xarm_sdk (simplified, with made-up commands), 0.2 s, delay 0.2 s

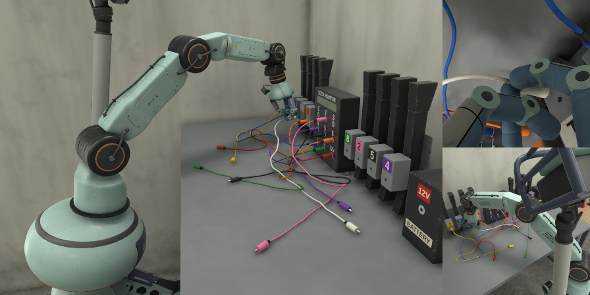R 585 302 90, 23 -1 -97, 97 -1 23, 13, tips 0 28 102, 8 -2 134, -8 -2 134. Base. Camera 202 -946 447, 9 94 -33, 99 -12 -6
arm.set_servo_cartesian([585.5, 301.6, 90.3, 166.6, 0.7, 89.4])
arm.set_gripper_position(80)
arm.move_thumb(0.0, 27.8, 102.1)
arm.move_index(8.1, -2.0, 134.0)
arm.move_middle(-7.9, -1.6, 134.2)
base.move(0.0, 0.0, 0.0)

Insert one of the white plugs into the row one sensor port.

arm.set_servo_cartesian([598.3, 299.6, 93.3, 166.1, 0.7, 89.0])
arm.set_gripper_position(91)
arm.move_thumb(0.0, 27.9, 102.0)
arm.move_index(-9.0, -3.3, 123.0)
arm.move_middle(9.4, -3.5, 122.8)
base.move(0.1, -0.1, 0.0)
